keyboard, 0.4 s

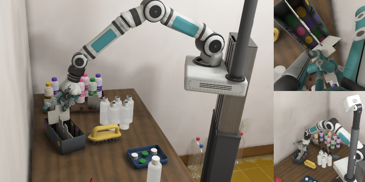R -305 713 1320, -28 94 -16, -56 -3 83, 3, tips 0 -2 145, 112 -36 129, 6 12 145, -6 11 145, 20 7 93. Base. Camera 854, 3 41 91, 100 -6 0

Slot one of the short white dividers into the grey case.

> d1 f37 w1 x3
